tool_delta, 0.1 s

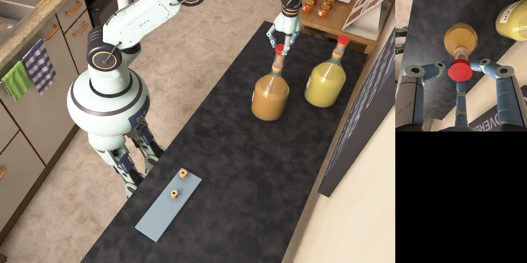R 320 841 1031, 1 100 0, 87 -1 -50, 39, tips 0 -29 146, 23 14 145, -24 14 146. Base. Camera 1945, 0 80 60, 100 0 0

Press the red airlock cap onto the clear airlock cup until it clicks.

R500500501499499500485t500510496i488494495m513492494 B500500500
